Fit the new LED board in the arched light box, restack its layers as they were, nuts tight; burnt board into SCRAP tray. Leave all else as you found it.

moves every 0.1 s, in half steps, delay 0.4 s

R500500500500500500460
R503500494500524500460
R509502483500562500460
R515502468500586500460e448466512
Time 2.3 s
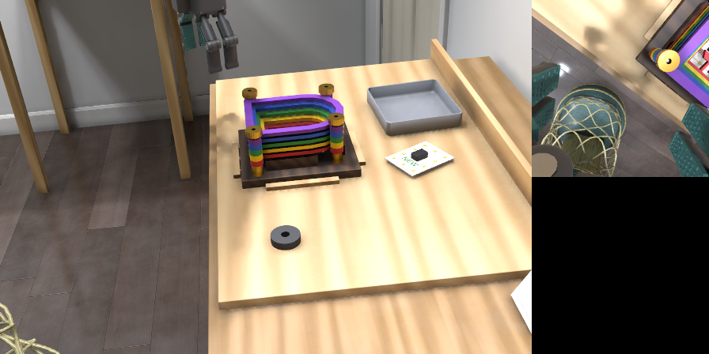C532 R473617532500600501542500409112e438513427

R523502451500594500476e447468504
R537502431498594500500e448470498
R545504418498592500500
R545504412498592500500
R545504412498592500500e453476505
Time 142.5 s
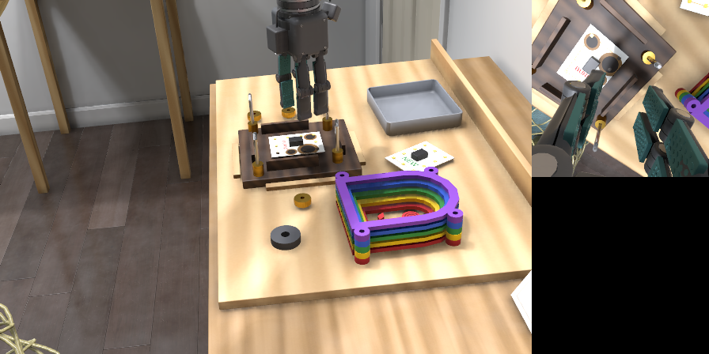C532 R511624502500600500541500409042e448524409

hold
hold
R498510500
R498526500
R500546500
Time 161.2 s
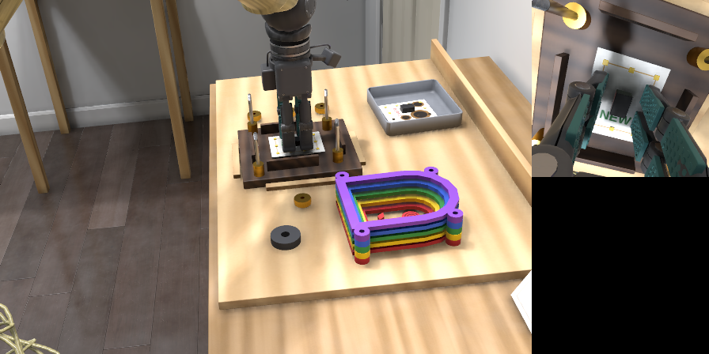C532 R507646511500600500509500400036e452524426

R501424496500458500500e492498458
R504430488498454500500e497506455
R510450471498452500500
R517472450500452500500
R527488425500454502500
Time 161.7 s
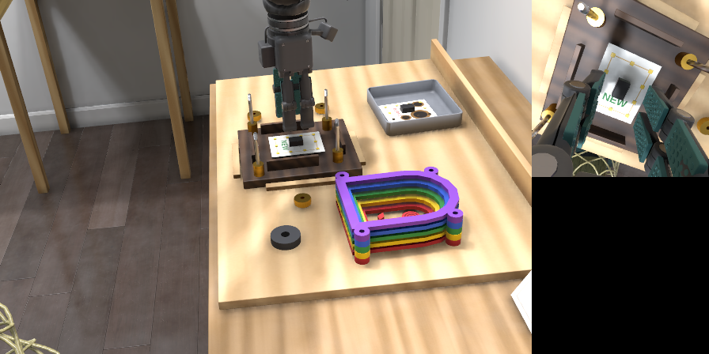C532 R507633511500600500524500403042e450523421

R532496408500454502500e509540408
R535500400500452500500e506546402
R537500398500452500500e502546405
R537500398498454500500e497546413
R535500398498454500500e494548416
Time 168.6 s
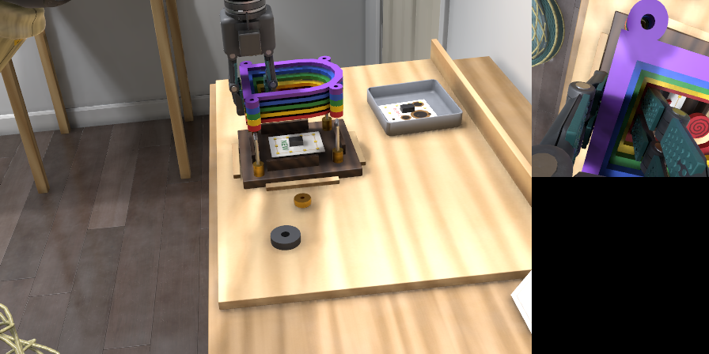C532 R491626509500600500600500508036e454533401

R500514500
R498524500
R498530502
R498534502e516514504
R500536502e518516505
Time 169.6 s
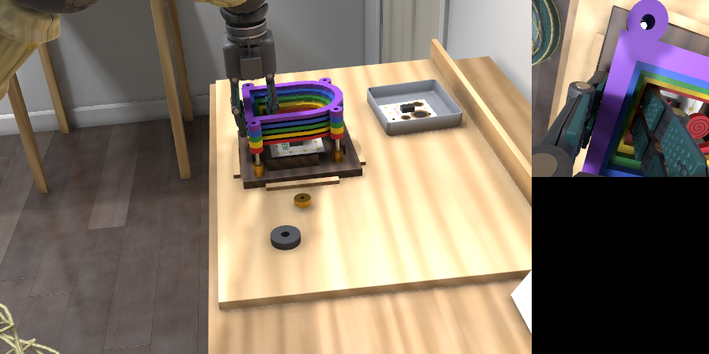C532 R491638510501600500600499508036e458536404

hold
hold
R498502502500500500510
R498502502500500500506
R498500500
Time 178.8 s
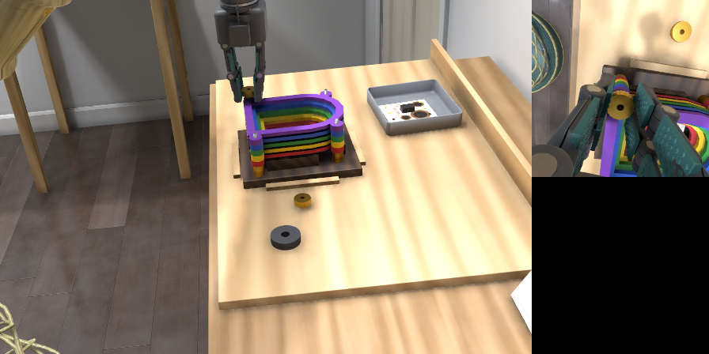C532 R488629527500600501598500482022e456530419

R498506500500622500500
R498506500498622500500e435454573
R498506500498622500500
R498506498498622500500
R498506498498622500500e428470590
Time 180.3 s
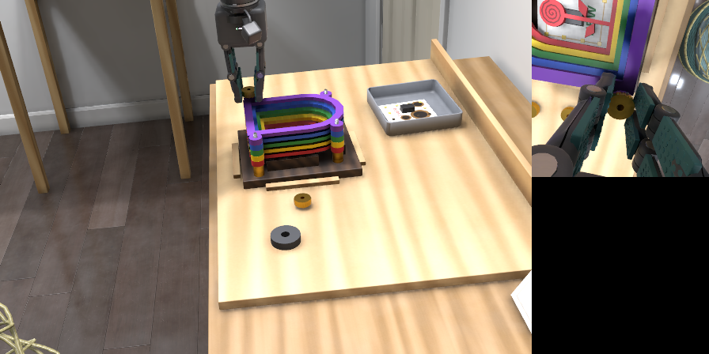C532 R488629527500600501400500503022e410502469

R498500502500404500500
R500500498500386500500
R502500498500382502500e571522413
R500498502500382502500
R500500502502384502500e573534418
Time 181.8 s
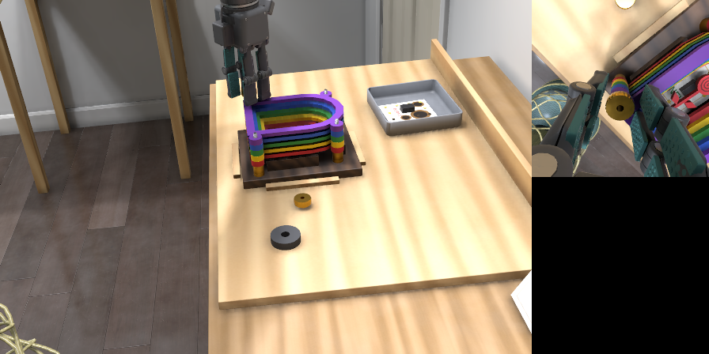C532 R488630527500600500570499429035e449522426

R498500502500388500500e538552475
R498500500500388502500
R500500500500388502500e533550481
R500500502500388500500
R500500502500390500500e526544486
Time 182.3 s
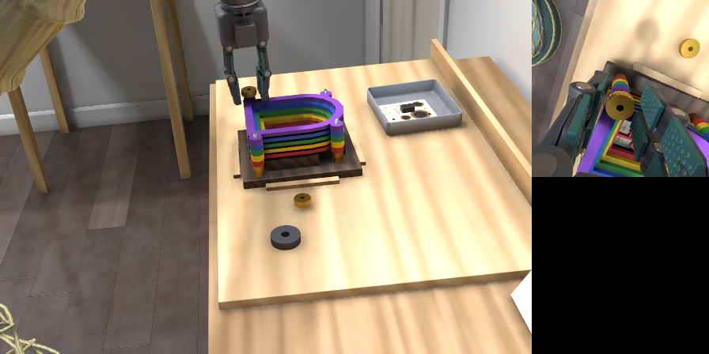C532 R488630527500600500596500528035e461536416

R500498500500392500500
R500500500500392502500e524542487
R498500500500392500500
R498500502500408500478e518534490
R500500502500444500500
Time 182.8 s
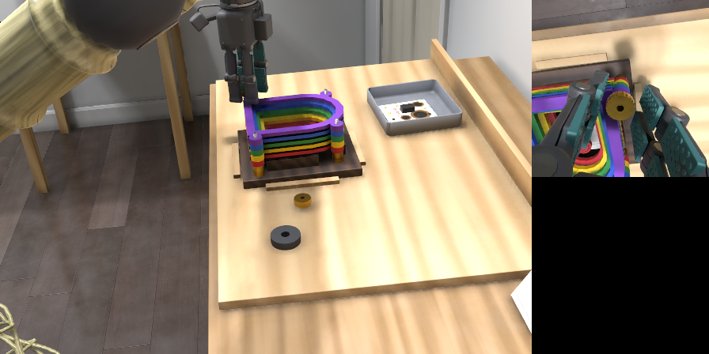C532 R488630527500600500525500597035e470549411

R500500500500492500500
R500500500500550500500
R500500500500592500500e485470506
R500502500500608500500
R500502500500610500500e478462511
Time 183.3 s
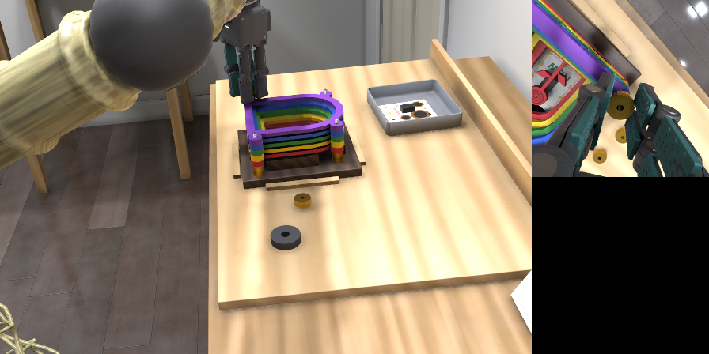C532 R488630527500600500444500583023e475558409

R500502500500610500500
R500502500500610500500e474458512
R500502500500610500500
R500502500500610500500e471456518
R500502500498610500500
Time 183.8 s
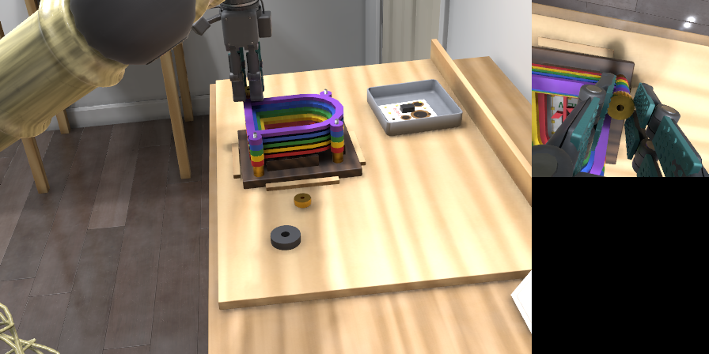C532 R488630527500600500516500599022e471550410

R500502500498612500500e466452525
R498502500498614500500
R498502500498614500500e459446532
R498502500498616500500
R498502500498618500500e449444543
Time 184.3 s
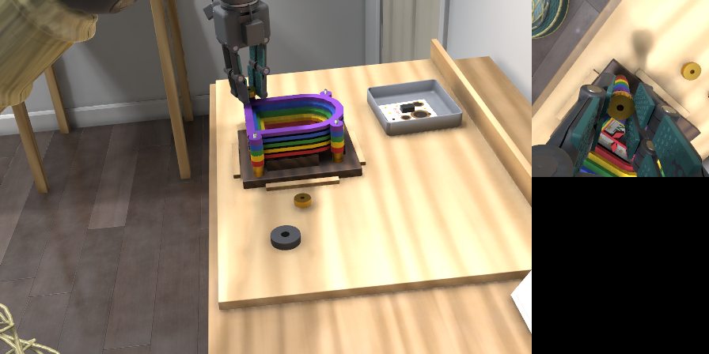C532 R488630527500600500593500537022e463538415

R498502500498620500500
R498502500498620500500e440444554
R498504500498620500500
R498504500498620500500e433448569
R498504500496620499500
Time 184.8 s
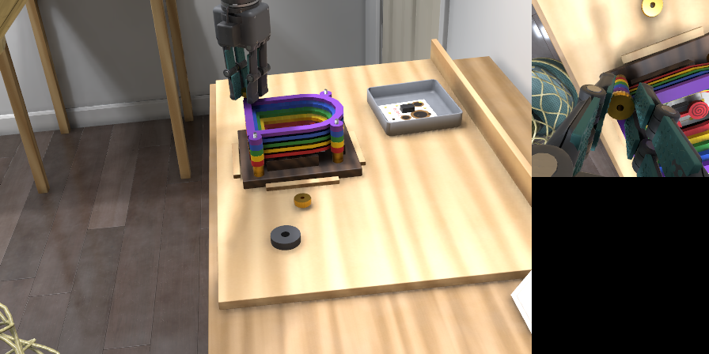C532 R488630527500600501577500436022e451524423

R498504500496620499500e428458580
R498504500496620499500
R498504500496620499500e426470588
R498504500496622499500
R498504498496620499500
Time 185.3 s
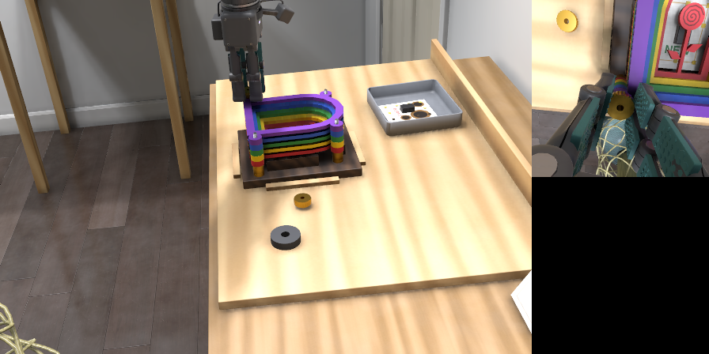C532 R488630527500600501476501403022e434510439

R498504498496600499500e437490586
R498504500496556499500
hold
hold
R498504498498492500513
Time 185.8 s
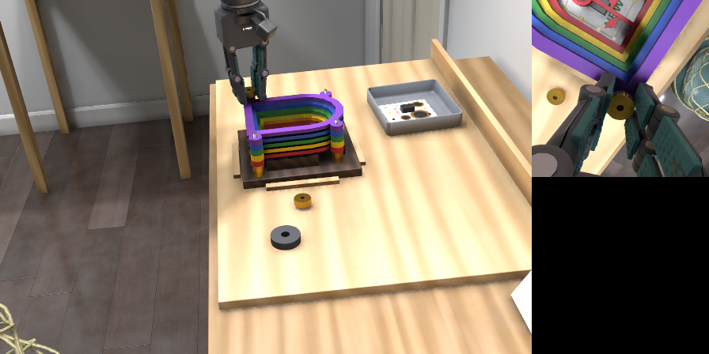C532 R488629527500600501402500480022e415503462

R498504498498480500500
R498502500500442502500
R498500502500402502500e559510426
R500500500500384500500
R502500500500382500500e574524412
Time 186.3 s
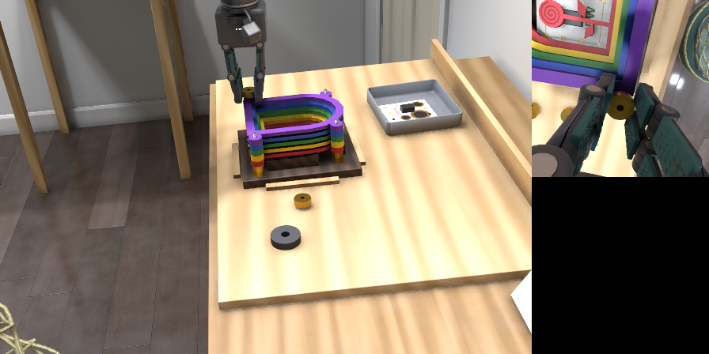C532 R488630527500600500400500503025e411502467

R500498502500382500500
R500500500500384502500
R500500500500384502500e572542426
R500500502502382502500
R500500500502384502500e568550433
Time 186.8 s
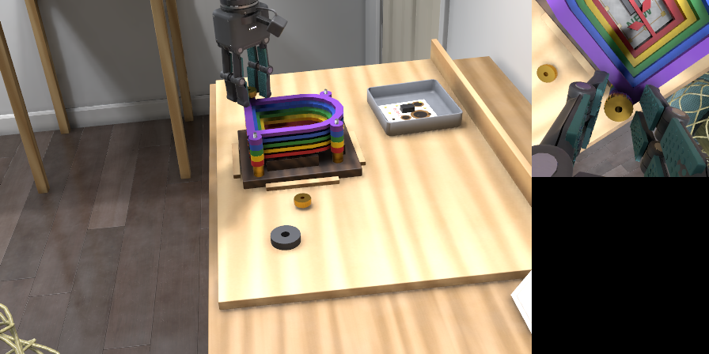C532 R488630527500600500431500428035e425506450

R500498500500384500500
R500498502500382500500e559556446
R498500502500382500500
R500502500500382502500e555560456
R498500500500384502500
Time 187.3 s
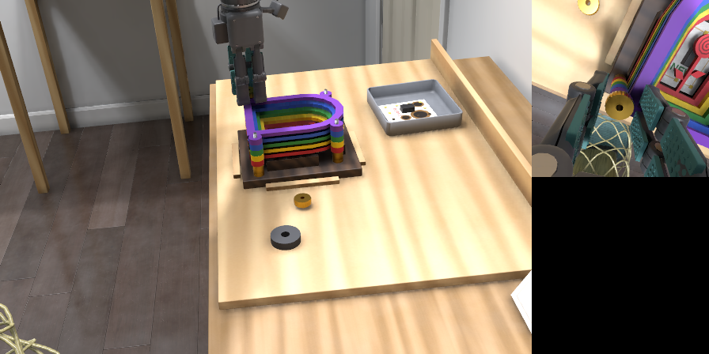C532 R488630527500600500533500406036e444517430

R500500502500386500500e545556466
R500500502500386500500
R500500500500386502500
R500500502500388502500e533550479
R498500502500388500500
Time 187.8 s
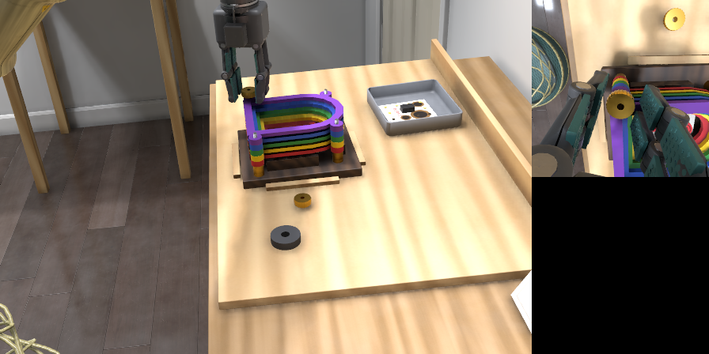C532 R488630527500600500599500486036e458532418

R500500500500390500500e529546482
R500498500500390500500
R500500500500392502500e526544488
R498500502500392502500
R500500502500392500500e522540491
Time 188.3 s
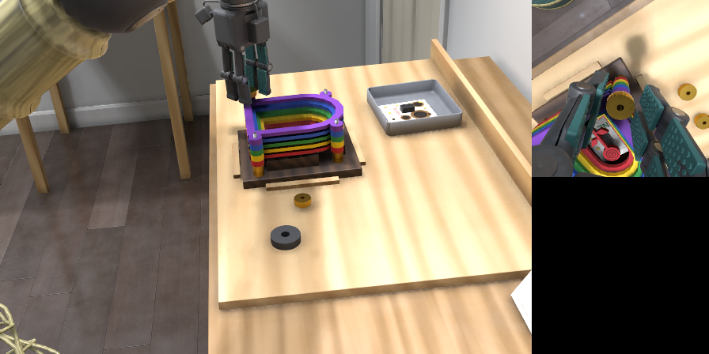C532 R488630527500600500561500579035e467545412

R498500502500408500477
R498500500500444500500
R500500500500492500500
R500500500500550500500e494488501
R500500500500592500500
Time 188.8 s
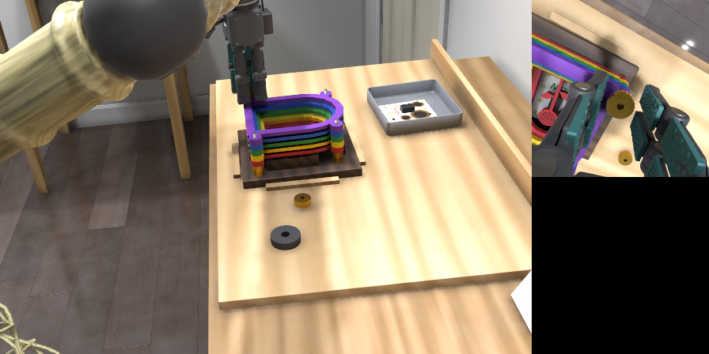C532 R488630527500600500465500594035e474556409

R500500500500608500500e481464507
R500500500500610500500
R500500500500610500500e476458511
R500500500500610498500
R500500500500610498500e474458514
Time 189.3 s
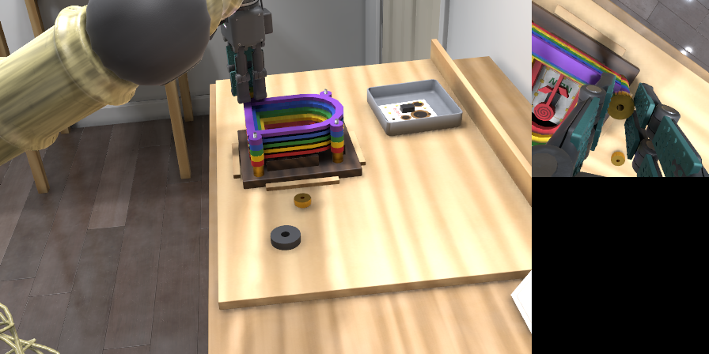C532 R488630527500600500476500597022e473555409

R500500500500608498500
R500500500500610500500e467454519
R500500500498612500500
R500500500498614500500e462448527
R498500500498614500500
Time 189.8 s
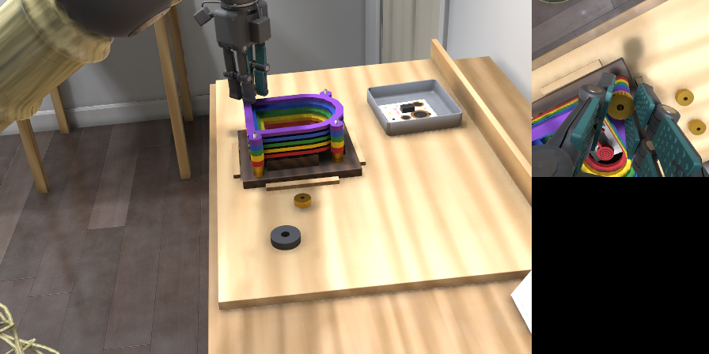C532 R488630527500600500570500571022e467544412

R498502500498616500500e456446536
R498502500498618500500
R498502500498620500500e447444547
R498502500498620500500
R498502500498620500500e438446562
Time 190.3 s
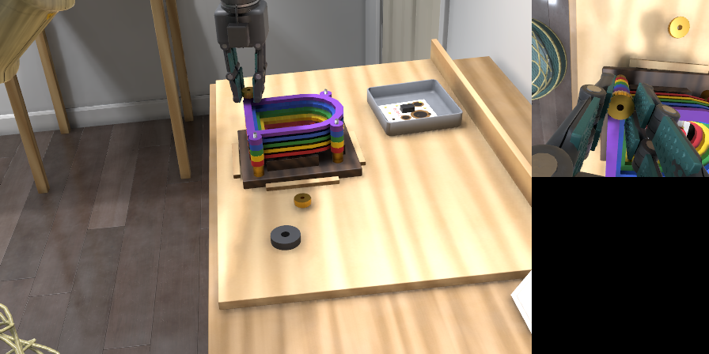C532 R488630527500600501597501475022e457531419

R498502500496620499500
R498502500496620499500e433452573
R498502500496620499500
R498502500496620499500
R498502500496620499500e426468590
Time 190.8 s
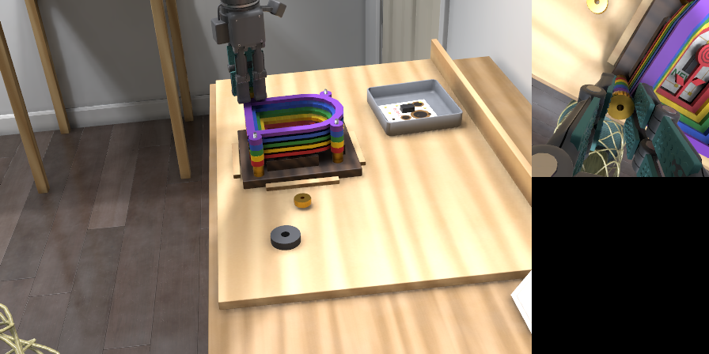C532 R488630527500600501520501402022e442516431

R498504500496620499500
R498504498496620501500
R498504500496602501500e439490584
R498502500496556499500
hold
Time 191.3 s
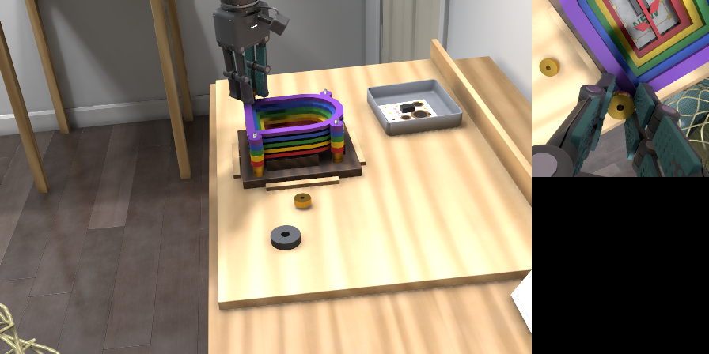C532 R488630527500600501421501439022e424505451

hold
R498502498498494502513
R498502498498480502500
R500502500500442500500
R500500502500404500500e557510428
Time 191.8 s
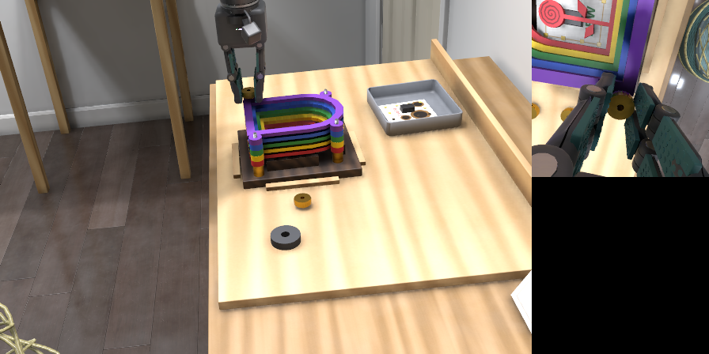C532 R488630527500600501400500504022e412502466

R500500500500384500500
R502500500500382502500e573526414
R500498502500382502500
R500498502502384500500e572538422
R500500500502384500500
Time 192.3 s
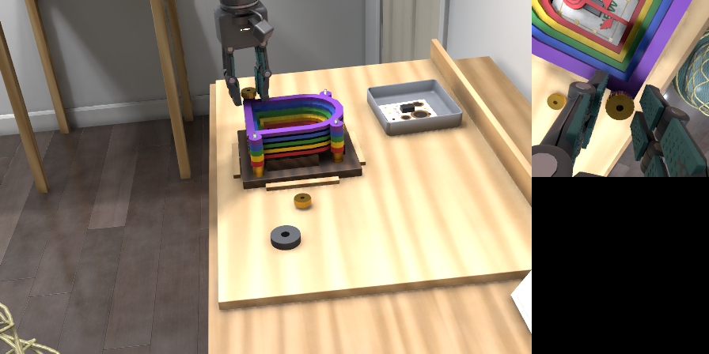C532 R488630527500600500407500464035e418504458

R500500500500382500500e569548431
R498500502500382502500
R500500502500382502500e563556443
R500500500500384500500
R500500500500384500500e555556454
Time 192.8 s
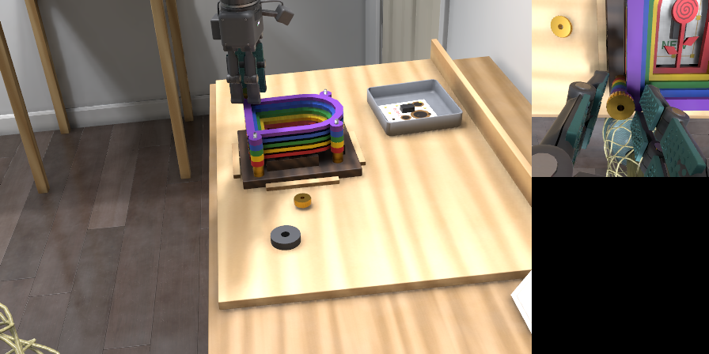C532 R488630527500600500489500401036e437512436

R498498502500382502500
R500500500500382502500e550558463
R500500500500384500500
R498500500500388500500e539554471
R498500502500388500500
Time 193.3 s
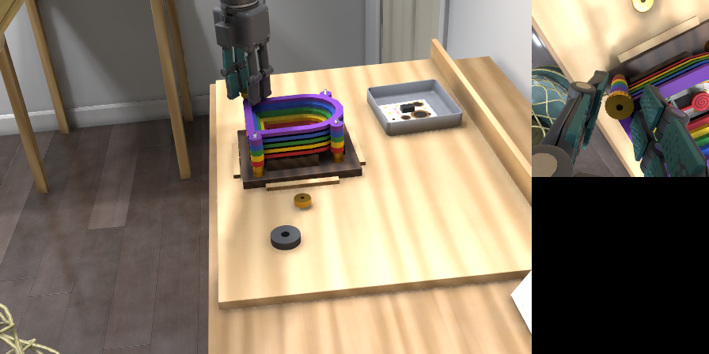C532 R488630527500600500584499445036e453527422

R500502502500388502500e533550481
R500500502500390502500
R500500500500392500500e529546484
R500500500500394500500
R500500500500394500500e524542489
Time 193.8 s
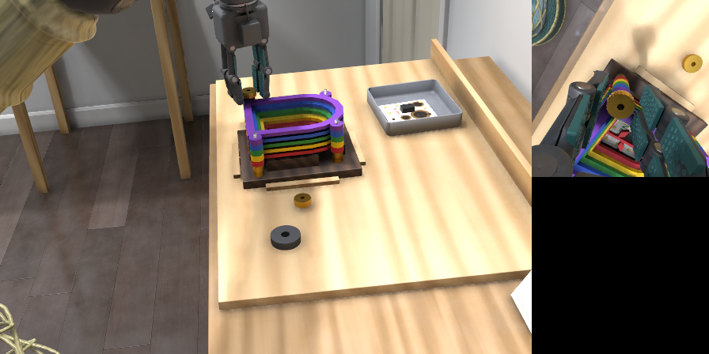C532 R488630527501600500588500547036e465541414

R500500502500392500500
R498500500500392502500e522540491
R498500500500404502477
R500500500500440500500
R500500502500486500500
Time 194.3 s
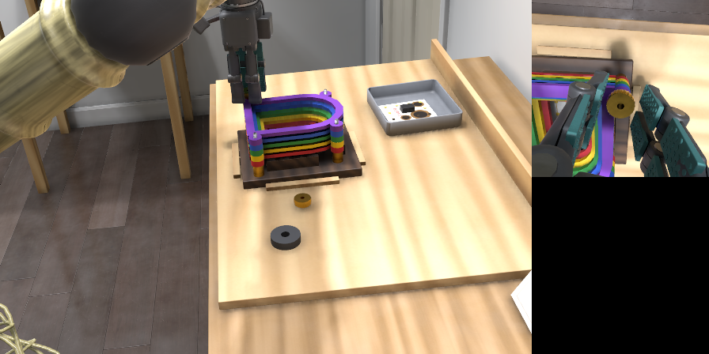C532 R488630527501600500507500600035e472553410

R498498502500544500500e493488503
R498498502500590500500
R498498500500608500500e481464507
R498498500500610500500
R498498500500608500500e478460511
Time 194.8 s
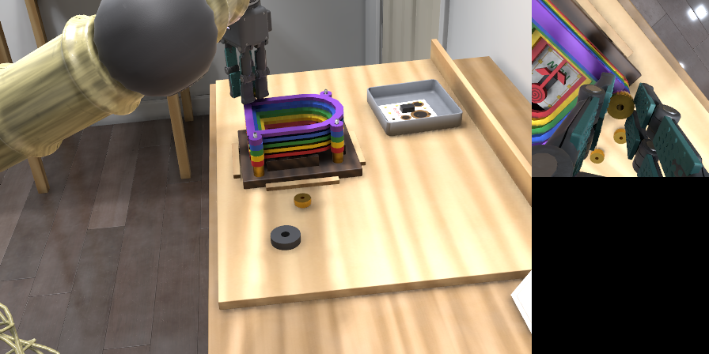C532 R488630527500600500445500584023e475559409

R498498502498610500500
R498498502498610500500e476458515
R498498502498610500500
R500498500498610500500e469454520
R500500500498612500500
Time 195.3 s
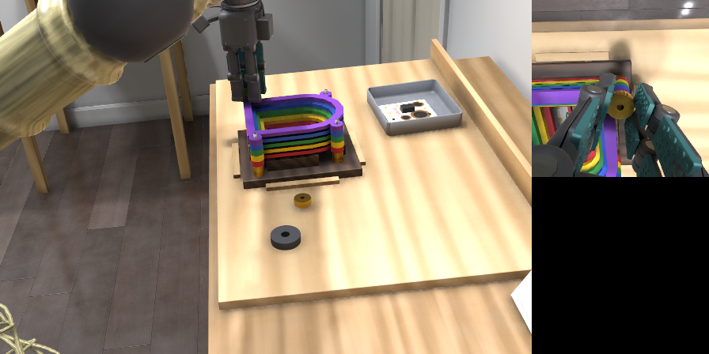C532 R488630527500600500534500594022e470550410

R498500500498614500500e464450527
R498500500498614500500
R498500500498614500500e457446534
R498500500498618500500
R498500500498620500500e447444547
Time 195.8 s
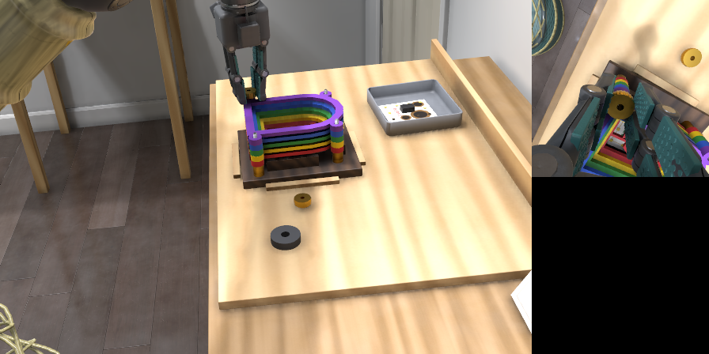C532 R488630527500600501598500519022e462538415

R498500500498620500500
R498500500498620500500e441446558
R498500500498620500500
R498500500498620500500e433450571
R498500500498620500500
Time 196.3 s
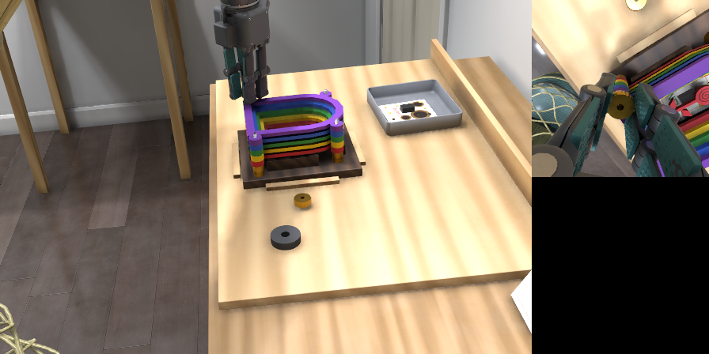C532 R488630527500600501562501422022e450523424

R498502500496620499500e429460583
R498502500496620499500
R498502500498620500500
R498502500498620500500e428480592
R500502500496604499500
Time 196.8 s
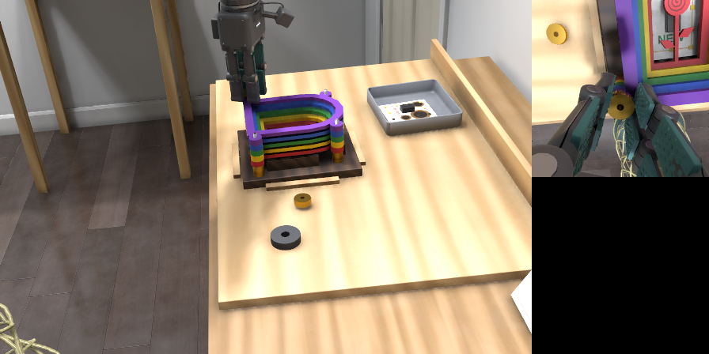C532 R488630527500600501457501410022e433509441

R500502500496560501500
hold
hold
R500502500500494500514
R498502500500480500500
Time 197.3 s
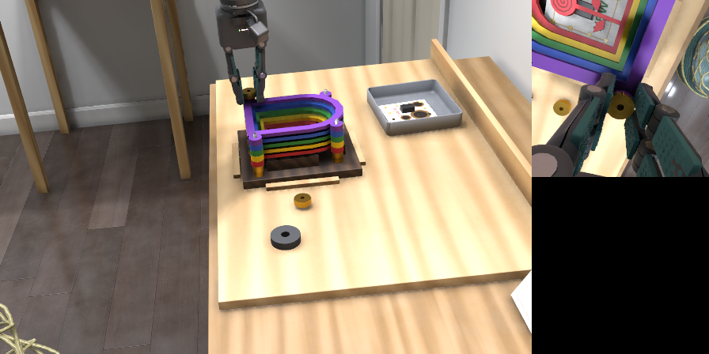C532 R488630527500600501400500495022e414503462

R498500500498442502500e537506455
R500498500500404502500
R502500498500384500500
R500500500500382500500e571528415
R497498504500382502500
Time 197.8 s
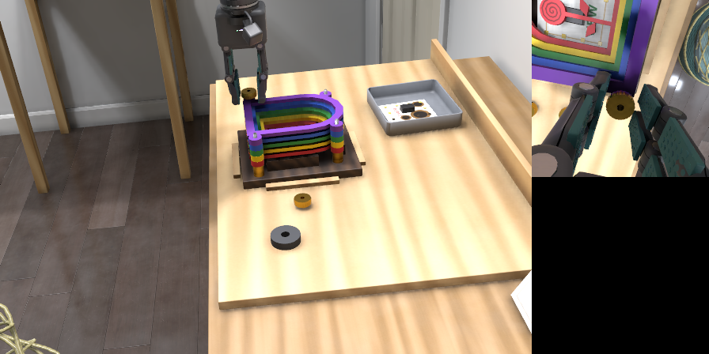C532 R488630527500600500400500498037e413503464

R502500500502384502500
R502500500502384500500e571544428
R498498502500382500500
R498500500500382500500e566552439
R500502502500384502500
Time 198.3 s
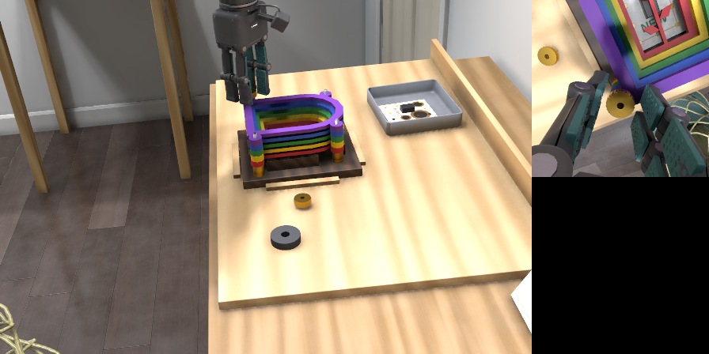C532 R488630527500600499448500414036e431509443

R500500500500384502500e558558450
R500498502500382500500
R500498502500382500500e551558459
R498500502500384502500
R500502500500386502500e543556468
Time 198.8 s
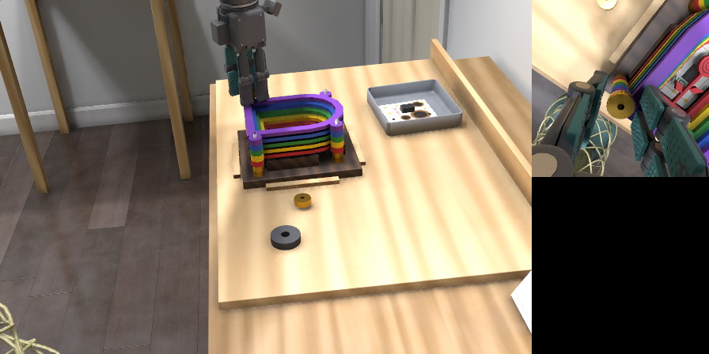C532 R488630527500600500552500415036e449521426

R500500500500388500500
R498500500500388500500e536550477
R498500502500388502500
R500502502500390502500e531548482
R500500500500392500500
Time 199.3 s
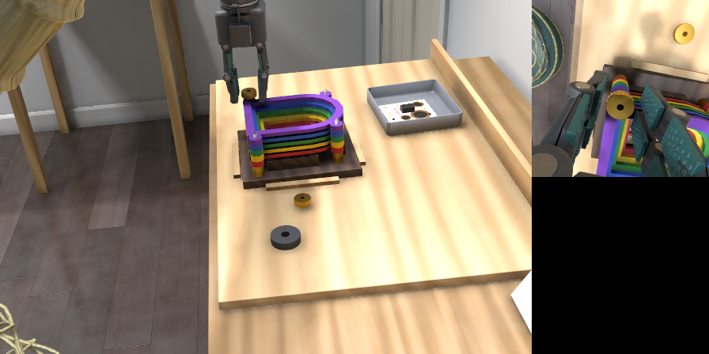C532 R488630527500600500600500507036e462537416

R500500500500392500500e524542485
R498498502500392500500
R500500502500394502500e522540491
R500500500500394502500
R500500500500404500477e517534492
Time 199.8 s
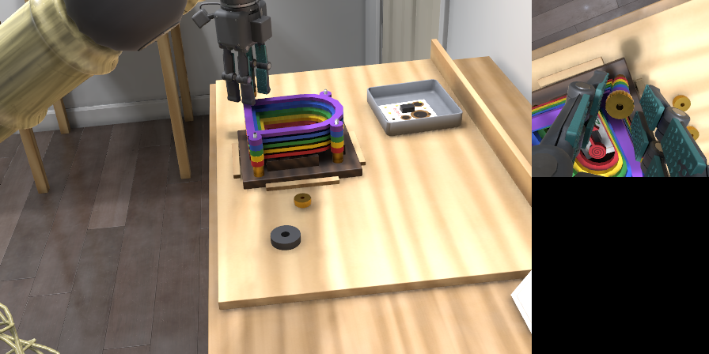C532 R488630527500600500545500589036e470549411

R500500500500438500500
R498500500500486500500
R500500502500546500500
R500500500500590500500e485472506
R500500500500608500500
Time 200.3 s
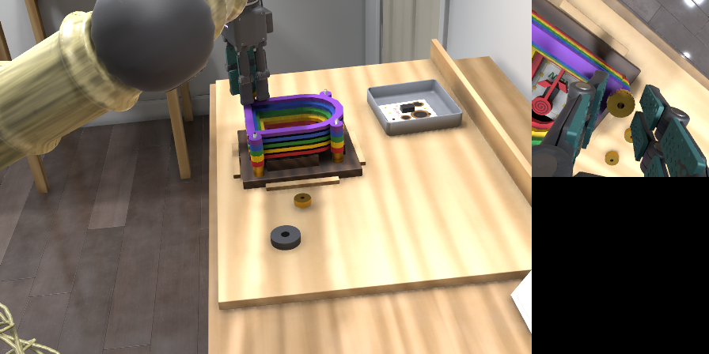C532 R488630527500600500452500588030e475559409

R500502500500610500500e480462509
R500502500500610500500
R500502502500610500500e478460513
R500502502498608500500
R500502500498608500500e473458516
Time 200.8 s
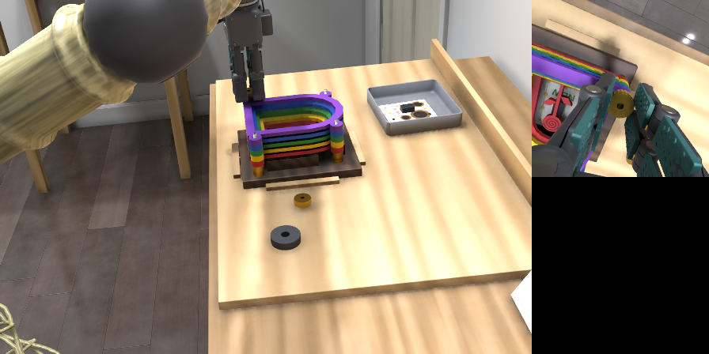C532 R488630527500600500494500600022e473555409

R500502500498610500500
R500502500498614500500e467452521
R500502500498614500500
R500502500498614500500e461450529
R500502500498616500500
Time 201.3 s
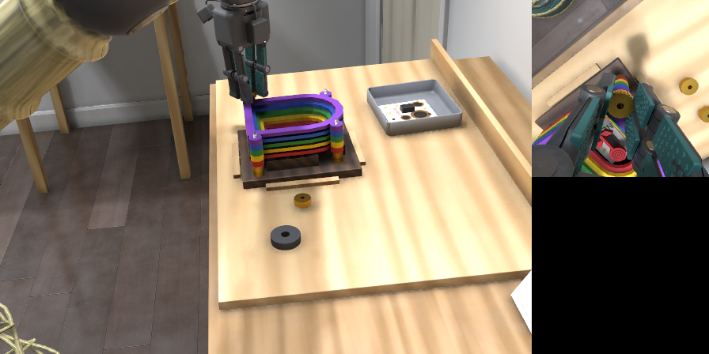C532 R488630527500600501582500558022e466544412

R500502500498618500500e454444540
R500502500498618500500
R500502500498620500500e446444551
R498502500498620500500
R498504500498620500500e436446563
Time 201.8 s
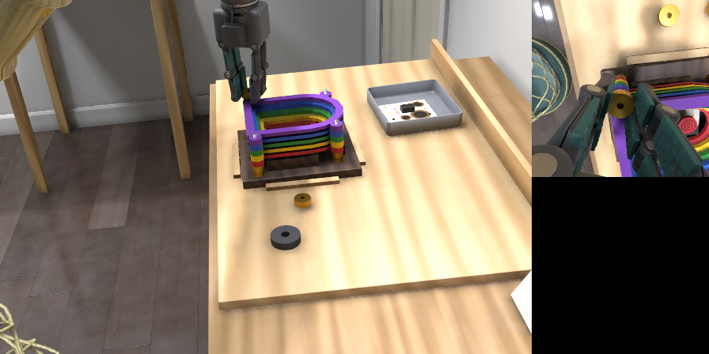C532 R488630527500600501590500456022e456530419

R498504500496620499500e435450569
R498504500496622499500
R498504500498622500500e427458580
R498504500498622500500
R498504500498622500500e426470590
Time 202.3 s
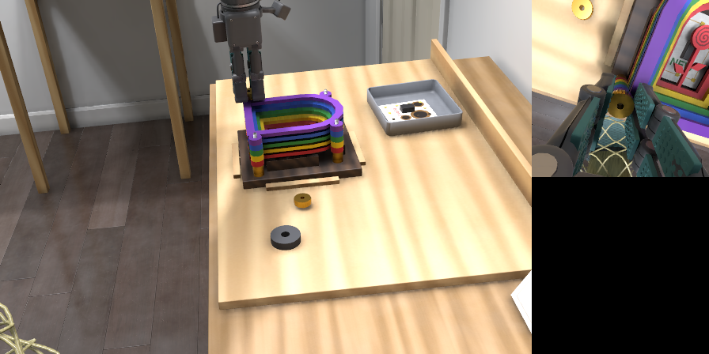C532 R488630527500600501501501400022e441515432

R498504500496624499500
R498504500498610500500e435484587
R498504500498568500500
hold
hold
